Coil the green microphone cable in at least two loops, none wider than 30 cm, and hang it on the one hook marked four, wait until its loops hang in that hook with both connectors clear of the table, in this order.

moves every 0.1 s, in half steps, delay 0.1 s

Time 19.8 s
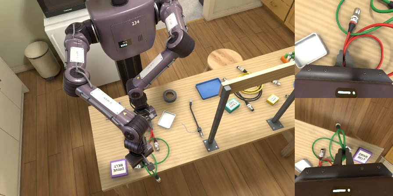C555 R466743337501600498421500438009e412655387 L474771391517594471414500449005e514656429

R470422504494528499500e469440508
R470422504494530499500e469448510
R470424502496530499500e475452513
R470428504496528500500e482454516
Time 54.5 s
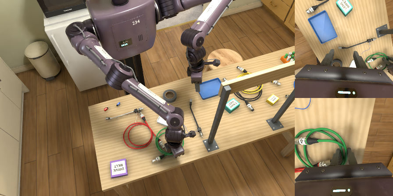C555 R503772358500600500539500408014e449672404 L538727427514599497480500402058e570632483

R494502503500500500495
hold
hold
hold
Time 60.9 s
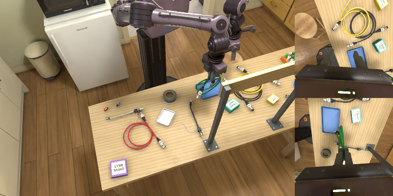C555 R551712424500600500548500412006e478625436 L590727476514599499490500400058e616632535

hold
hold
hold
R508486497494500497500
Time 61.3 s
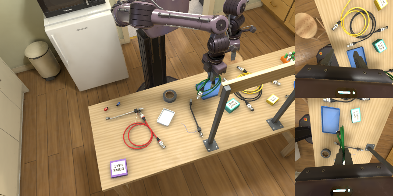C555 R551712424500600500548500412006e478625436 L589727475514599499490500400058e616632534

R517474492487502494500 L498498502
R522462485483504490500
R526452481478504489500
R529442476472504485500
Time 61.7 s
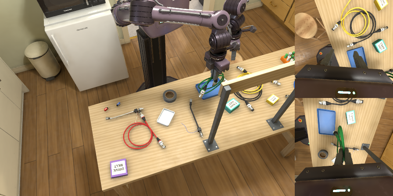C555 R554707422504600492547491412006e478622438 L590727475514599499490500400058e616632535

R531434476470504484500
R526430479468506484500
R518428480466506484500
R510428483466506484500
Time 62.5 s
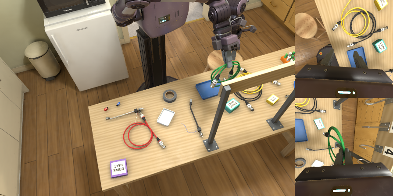C555 R563679413523582448533443424006e474609447 L590727475514599499490500400058e616632534

R494468499485502494500e495478525
R494482501492500497500e498490512
R494494501496500499500
hold
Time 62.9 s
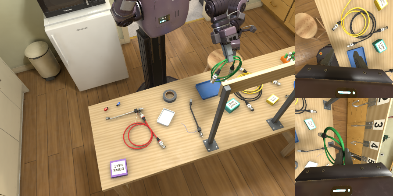C555 R562672412525575439529434431006e472604453 L590727476514599499490500400058e616632534

hold
hold
hold
hold
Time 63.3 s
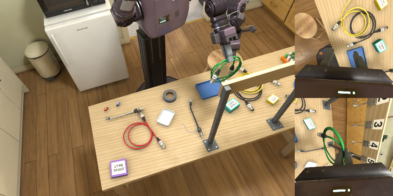C555 R562672412525574438528433431006e472604453 L590727475514599499490500400058e616632534

hold
hold
hold
hold
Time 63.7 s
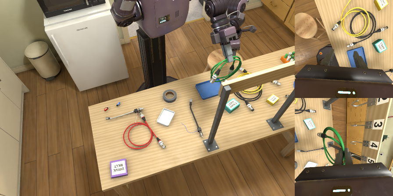C555 R562672412525574438528433431006e472604453 L590727475514599499490500400058e616632534

hold
hold
hold
R501498490
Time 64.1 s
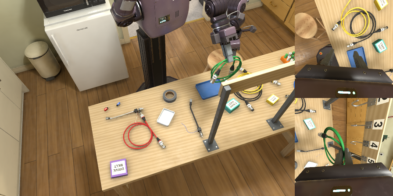C555 R562672412525574438528433431006e472604453 L590727475514599499490500400058e616632534

R503500479
R506502469
R509500461
R509500457
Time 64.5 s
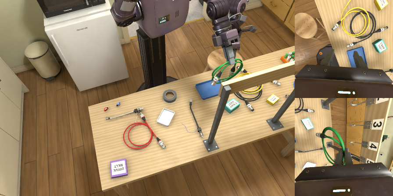C555 R564672408525575438529433431006e473605452 L590727475514599499490500400058e616632534

R509500457
R509498459
R505498461
R503498463
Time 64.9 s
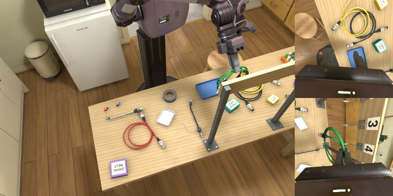C555 R566673398525575439528434431006e476608450 L590727475514599499490500400058e616632534

R504498465
R502500468
R498500472
R493504479
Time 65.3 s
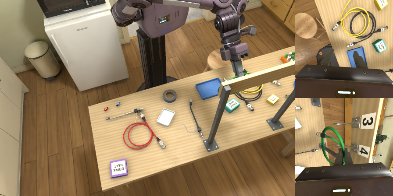C555 R568673389525575438528433431006e478611448 L590727475514599499490500400058e616632534

R488508483
R485512490
R485518496
R490522499
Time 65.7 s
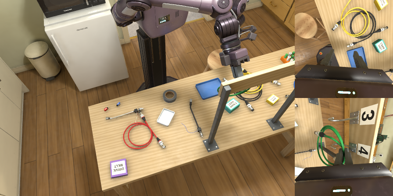C555 R567675385525574438528433431006e477612446 L590727475514599499490500400058e616632535

R494524501
R496524500
R496522500
R496516500
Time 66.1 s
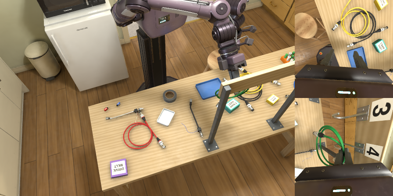C555 R566681385525575438528433431006e476614444 L590727475514599499490500400058e616632535

R496512500500500500524
hold
R496500502
hold
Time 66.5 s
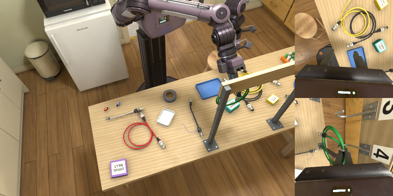C555 R566684385525575438528434431010e477615443 L590727475514599499490500400058e616632535

hold
hold
hold
hold
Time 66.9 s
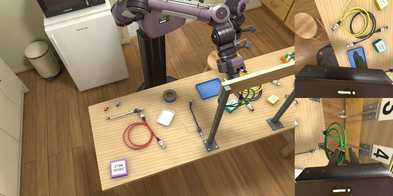C555 R566684385525575438528433431030e477615443 L590727475514599499490500400058e616632535

hold
R495492507
R492486513
R488480520
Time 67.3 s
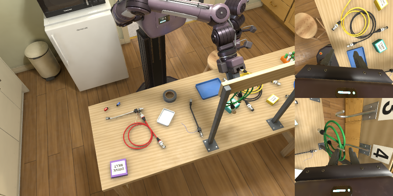C555 R566683385525575438528433431030e476614443 L590727475514599499490500400058e616632535

R487478528
R483476540
R478478553500500500508e486476516
R476480566e484474520
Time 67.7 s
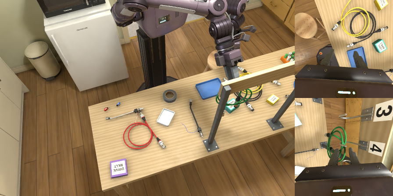C555 R563679391525575438529433431030e473611445 L590727475514599499490500400058e616632535

R475482574500500500525
R475484574
R476488567502500500510
R479492555
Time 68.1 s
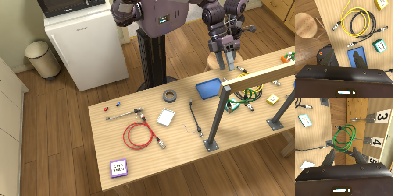C555 R559675407526574438528433431055e469605450 L590727475514599499490500400058e616632534

R485492540
R491496521
hold
hold
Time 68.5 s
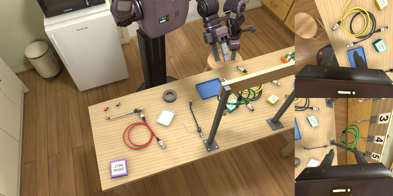C555 R556674416526575439528434431059e467603452 L590727475514599499490500400058e616632534

hold
hold
hold
hold
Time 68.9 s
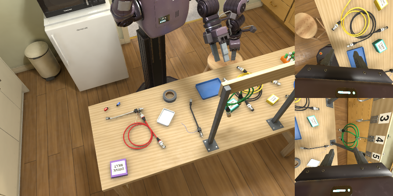C555 R556674416526575439529434431059e467603452 L590727475514599499490500400058e616632534

hold
hold
hold
hold
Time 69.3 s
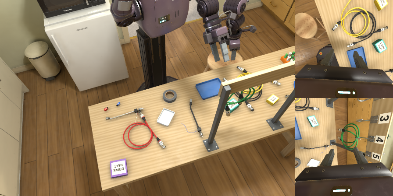C555 R556674416526575439529434431059e467603452 L590727475514599499490500400058e616632534

hold
hold
hold
hold
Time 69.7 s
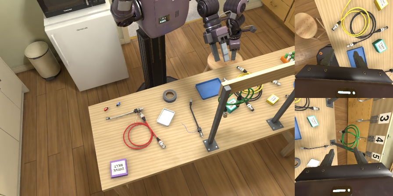C555 R556674416526575439529434431059e467603452 L590727475514599499490500400058e616632534

hold
hold
hold
hold
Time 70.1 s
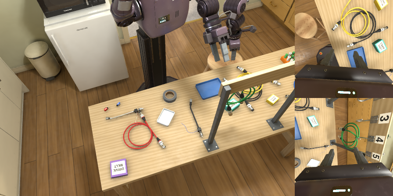C555 R556674416526575439529434431059e467603452 L590727475514599499490500400058e616632534

hold
hold
hold
hold
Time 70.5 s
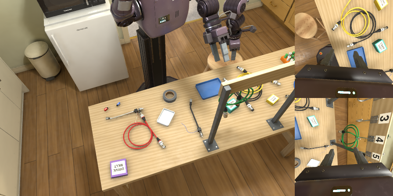C555 R556674416526575439529434431059e467603452 L590727475514599499490500400058e616632534

hold
hold
hold
hold
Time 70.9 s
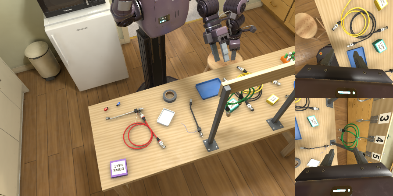C555 R556674416526575439529434431059e467603452 L590727475514599499490500400058e616632534

hold
hold
hold
hold
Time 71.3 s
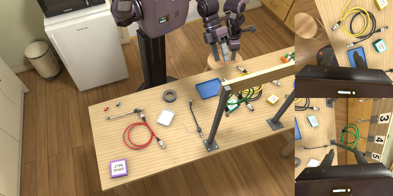C555 R556674416526575439529434431059e467603452 L590727475514599499490500400058e616632534

hold
hold
hold
hold
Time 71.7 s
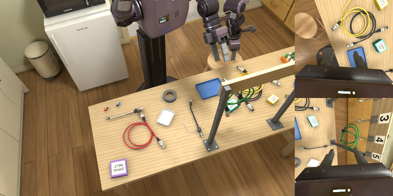C555 R556674416526575439529434431059e467603452 L590727475514599499490500400058e616632534

hold
hold
hold
hold
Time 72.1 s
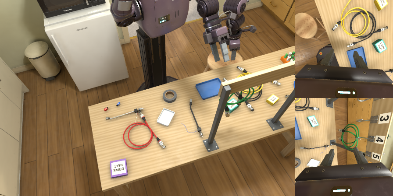C555 R556674416526575439529434431059e467603452 L590727475514599499490500400058e616632534

hold
hold
hold
hold
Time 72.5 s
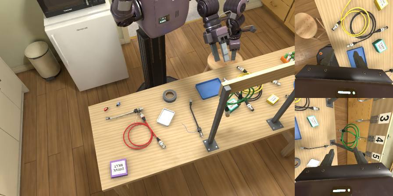C555 R556674416526575439529434431059e467603452 L590727475514599499490500400058e616632534

hold
hold
hold
hold
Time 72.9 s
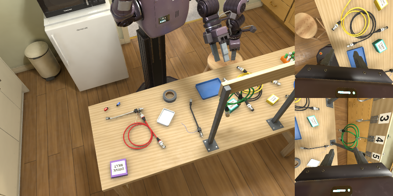C555 R556674416526575439529434431059e467603452 L590727475514599499490500400058e616632534

hold
hold
hold
hold
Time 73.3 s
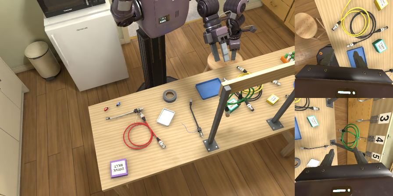C555 R556674416526575439529434431059e467603452 L590727475514599499490500400058e616632534

hold
hold
hold
hold
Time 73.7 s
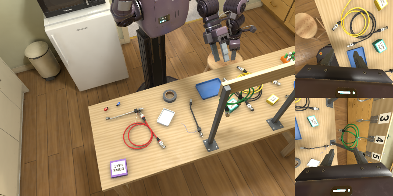C555 R556674416526575439529434431059e467603452 L590727475514599499490500400058e616632534

hold
hold
hold
hold
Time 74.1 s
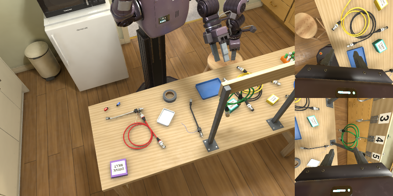C555 R556674416526575439529434431059e467603452 L590727475514599499490500400058e616632534

hold
hold
hold
hold
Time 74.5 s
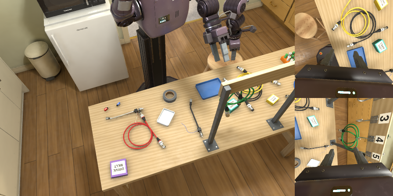C555 R556674416526575439529434431059e467603452 L590727475514599499490500400058e616632534

hold
hold
hold
hold
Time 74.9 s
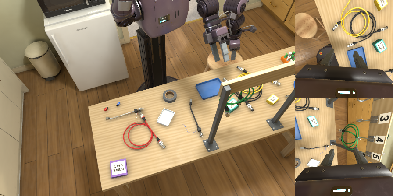C555 R556674416526575439529434431059e467603452 L590727475514599499490500400058e616632534

hold
hold
hold
